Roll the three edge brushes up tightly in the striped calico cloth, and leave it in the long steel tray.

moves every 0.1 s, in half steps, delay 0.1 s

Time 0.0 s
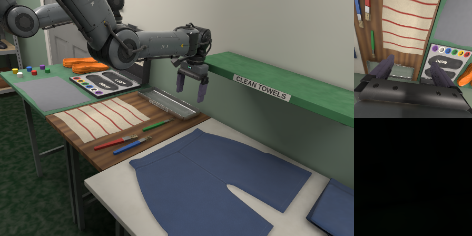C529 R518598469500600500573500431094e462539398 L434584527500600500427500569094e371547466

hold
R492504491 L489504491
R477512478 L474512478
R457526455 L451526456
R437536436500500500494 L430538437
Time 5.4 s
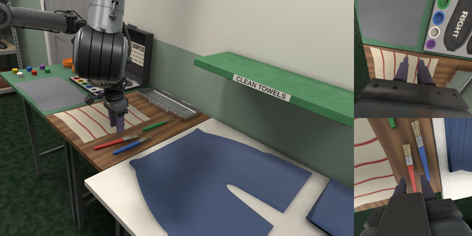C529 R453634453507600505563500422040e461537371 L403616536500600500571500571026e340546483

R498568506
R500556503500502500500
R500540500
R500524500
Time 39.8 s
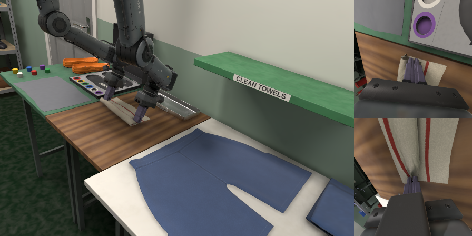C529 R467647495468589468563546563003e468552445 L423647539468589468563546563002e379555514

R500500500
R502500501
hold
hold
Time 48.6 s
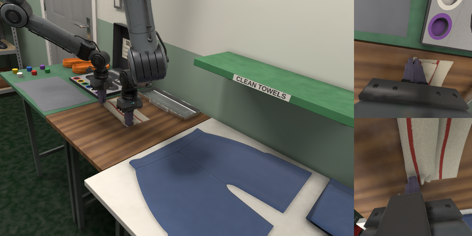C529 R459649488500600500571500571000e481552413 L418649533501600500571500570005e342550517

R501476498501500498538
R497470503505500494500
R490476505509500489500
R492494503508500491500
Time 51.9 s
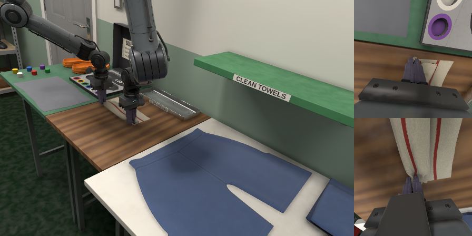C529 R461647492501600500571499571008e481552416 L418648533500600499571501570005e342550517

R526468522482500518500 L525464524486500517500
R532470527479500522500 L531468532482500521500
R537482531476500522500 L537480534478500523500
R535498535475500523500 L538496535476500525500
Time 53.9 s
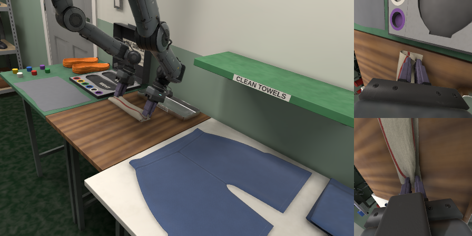C529 R476645508468589469563545563014e480544461 L435645550468589468563545563014e391551527

R504456498514500483540 L502456501516500485540
R491476479522500474540 L482476487525500477540
R486492473530502468531 L474492481532500469540
R476498472532500469532 L473498477532500469540e363506475
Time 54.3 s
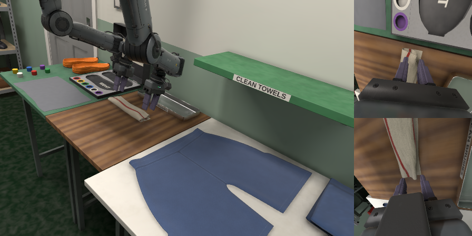C529 R477637507483597482569525568046e474551448 L434637550482597483568525569034e380554517

R475498476528498474500 L480498477526500472529e374494503
R482498484521500481500 L489498482518500479500
R491498492 L495498490508500488500
hold
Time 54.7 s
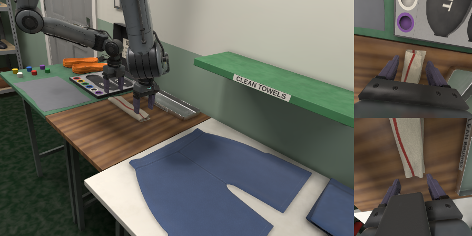C529 R473637502500600500571500571070e479553423 L430637545499600500571500571070e354554516

R502500501
hold
hold
hold
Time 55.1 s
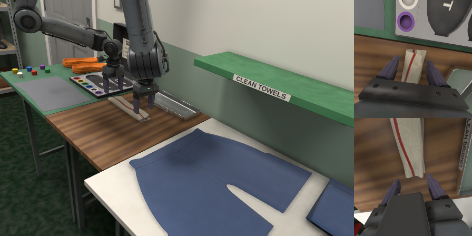C529 R473637502500600500571500570070e479553422 L430637545500600500571500571070e353554516

hold
R495530509500500500513 L500532506500500500513
R493560518 L499560510
R498556514 L497554513
R502538504501500498500 L499538504
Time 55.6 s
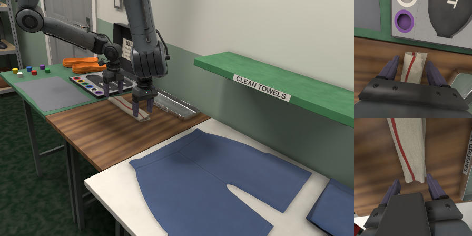C529 R472643504500600500571501570070e482553426 L430643546500600500571500571070e354553520

R500526497 L500526497
R500516497500500500477 L501516498500500500478
R500506503 L500508500
R503502503500498500460 L502502501500500500460
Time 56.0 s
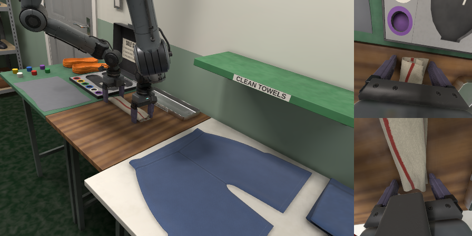C529 R472650505500600500571500570083e483552429 L430650547500600500571500571083e356553523

R503500503500498500460 L503500503500500500460
R503500503500500500460 L503500503500500500460
L503500503500500500460
R502500501 L502500501500500500460
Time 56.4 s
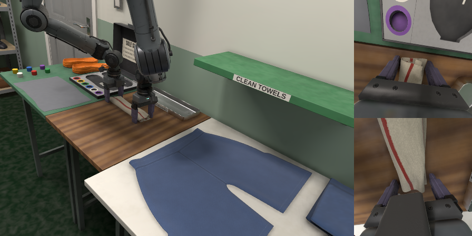C529 R473650505500600500571500571083e483552429 L430650547500600500571500571062e356553523

R502500501500500500460 L502500501500500500490
R503500503500500500490 L503500503500500500490
R502502501500500500490 L503500503500500500490
R502500501500500500490 L500500500500500500490
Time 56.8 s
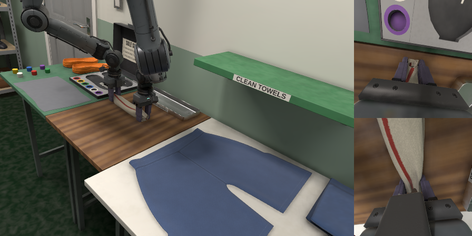C529 R473650505500600500571500571035e483552430 L431650547500600500571500571023e357553523

R500500500500500500490 L499500502501500498490
R500500500500500500490 L500500500500500500490
R500500500500500500490 L502500501500500500490
R500500500500500500490 L502500501500500500492
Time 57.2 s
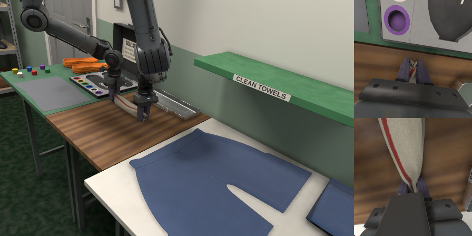C529 R473650506500600500571500571026e483552430 L431650547500600500571500571016e357553523

R500500500500500500490 L497500500500500500490
L500500500500500500490
R500500500500500500492 L500500500500500500490
R500500500500500500492 L502500501500500500494
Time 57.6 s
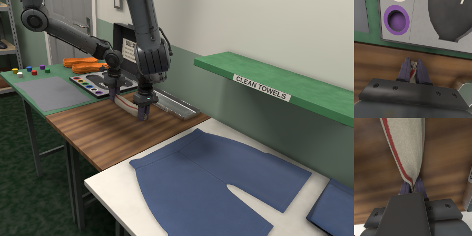C529 R473650506500600500571500571016e483552430 L431650547500600500571500571013e357553523

R500500500500500500492 L500500500500500500491
R500502500500500500495 L500500500500500500495
R500502500500500500495 L500500500500500500495
R500500500500500500495 L499500502500500500495
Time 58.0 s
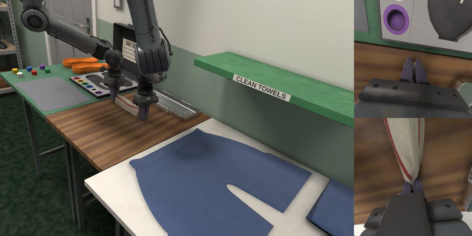C529 R473650506500600500571500571009e483552430 L431650547500600500571500571011e357553523

hold
hold
L500500500500500500495
L500500500500500500495
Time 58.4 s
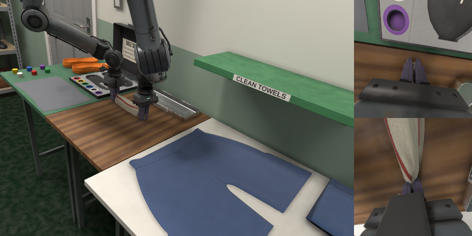C529 R473650506500600500571500571009e483552430 L431650548500600500571500571010e357553523

L498502499500500500495
hold
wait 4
R498484499 L497482500
R498462499 L498464499
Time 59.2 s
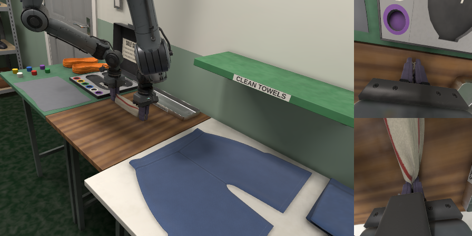C529 R473650506500600500571500571009e483552430 L431650547500600500571500571010e357553523

R503446500 L503446500
R515438505500500497500 L513438503
R543452518495500488500 L540452518504500498500
R574472534491502479500 L569472533508500494500
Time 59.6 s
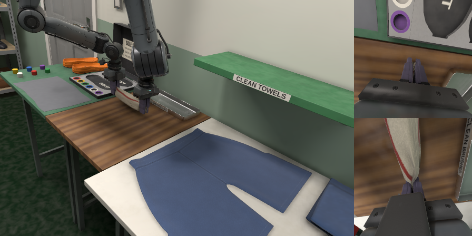C529 R474639506501600500570499571009e481553426 L432639548501600500571500571009e355554519

R592484547491502474500 L587486546509498492500
R594492546491500471500 L592496547508498491500
R596498545489500472500 L591500544509498489500
R594498546491500474500 L593500542511498491500
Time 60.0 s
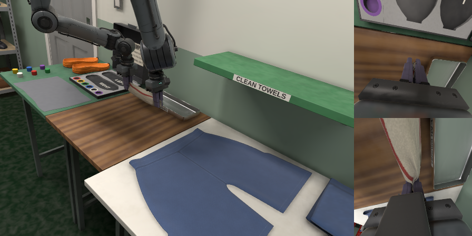C529 R492635515519598493570491571009e488550438 L449636556506600506570492571009e367554527

R593496548492500472500 L593498545509498492500
R590496543492500475500 L588498541508498491500
R570496536494500479500 L568498531506498492500
R544498522496500486500 L543500521505500494500
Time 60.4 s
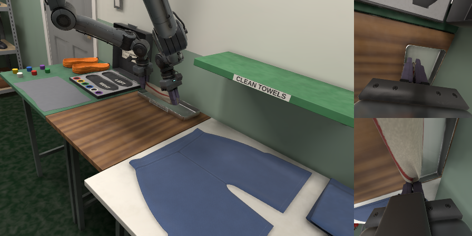C529 R513634525538592487568482571009e494542455 L469636566512598513568483572009e383550536

R518500510 L519502508
R503500503500500497500
hold
hold
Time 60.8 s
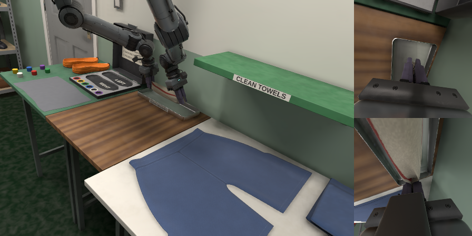C529 R519634528544589485567479572009e495538462 L475636569514598515567479571009e388549538

hold
hold
hold
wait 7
R505514507500502500500 L508514506
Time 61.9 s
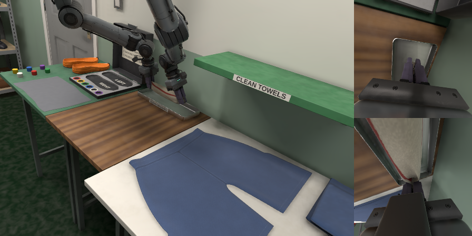C529 R519634528544588485567479572008e495538461 L475636569514598515567479571009e388549538

R509530511 L514528512500502500500
R508538512 L511536512
R503542505 L505542504
R499536502 L500536500
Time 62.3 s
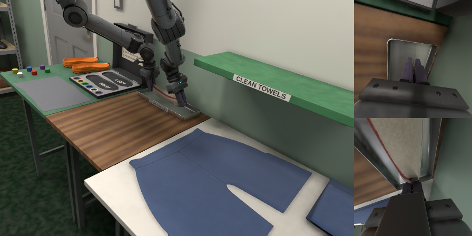C529 R521640530544589484567479571008e491536469 L477641571514598515568479571009e393547539

R500524500500500500524 L500524500501500498523
R502512501 L502514501
R500506500
L501502498
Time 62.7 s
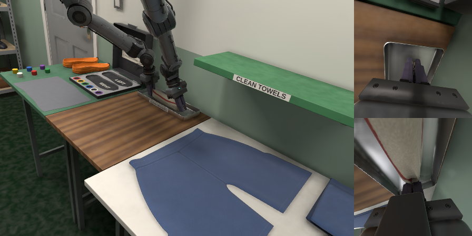C529 R521646530543589484567480571015e483533477 L477647571514598515568479571015e397545539

hold
R499500502 L500500500
hold
hold
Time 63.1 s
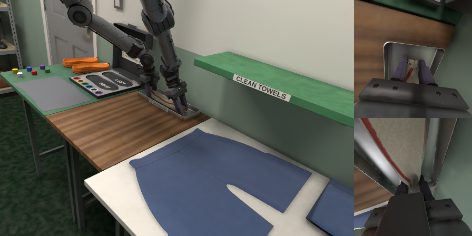C529 R521646530544589484567480571032e482533477 L477648571515598515568479571032e397545539

hold
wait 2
R492482503 L497480497
R481460507 L492456494
R469442502 L486436488
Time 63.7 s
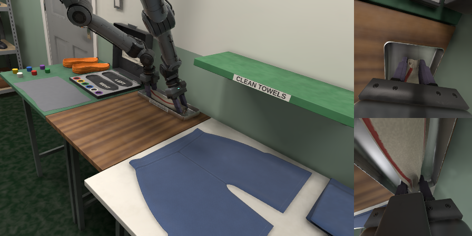C529 R520644530544589484567480571032e485534475 L477646571515598515568479571032e395546539

R457432495503500503518 L477428481499500502518e439520482
R447442470508498512500e536532412 L455438464497500503500
R439458445512496520536 L435454447497500503537
R429464426516496524500 L421462435496500505500
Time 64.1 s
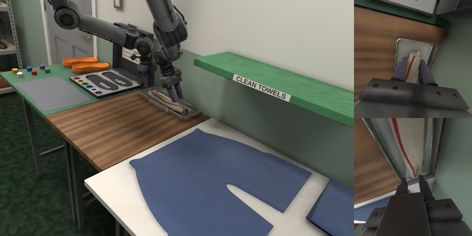C529 R511631529540591488567480571033e495539459 L471631566514598515568480571032e382550535

R421464417518496526539 L411464429496498505540
R422464413518494526500 L408464426496500505529
R421464414518494526517 L406464428496500505522
R436470430515496523500 L423472439496500505500
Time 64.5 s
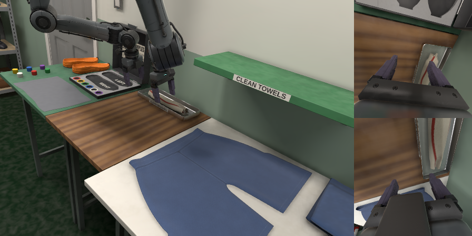C529 R494623511523597502568483571087e491549430 L453623551512599512568483571086e362554524

R455480451510498516500 L445480456
R477488475505498510500 L473488479
L490496494
R498500499
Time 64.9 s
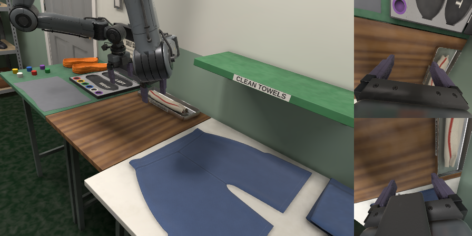C529 R484618500510599510568486572094e484551414 L441618541510599511569485571094e350553516

hold
hold
hold
hold
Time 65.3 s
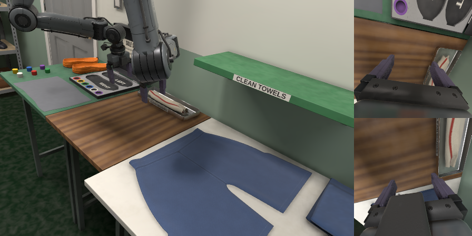C529 R484618499510599510568486572094e484551414 L440618541510599510569486571094e350553516

hold
hold
hold
hold
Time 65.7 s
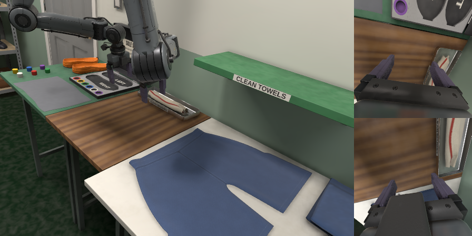C529 R484618499510599510568486572094e484551414 L440618541510599510569486571094e350553516

hold
hold
hold
hold
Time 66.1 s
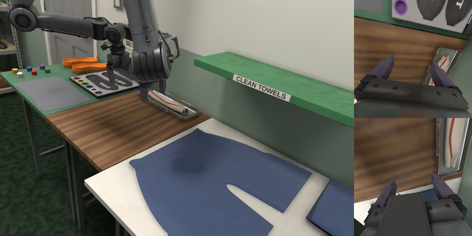C529 R484618499510599510568486572094e484551414 L440618541510599510569486571094e350553516

done
